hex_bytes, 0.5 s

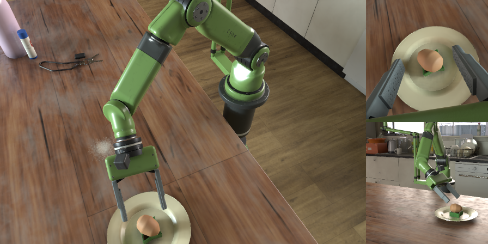R -87 623 269, 24 63 -74, -95 -1 -31, 79. Camera 1598, 0 76 65, 100 0 0

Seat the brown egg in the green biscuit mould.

8738045B8800800800000
